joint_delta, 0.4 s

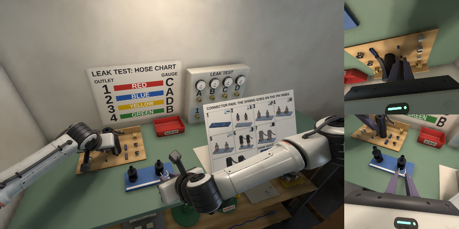R joints 79 36 -112 121 -161 67 -86, 495 -83 47, 67 17 -72, 25 -97 0, 24. L joints 62 22 -68 69 36 -64 -132, 700 149 43, 59 0 -81, 1 100 0, 12. Torso joints 390. Base. Camera 156 -20 557, 80 -19 -56, -23 -97 0

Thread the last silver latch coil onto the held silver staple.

R500500500500500500500494 L488496496490488513510500 B500500500
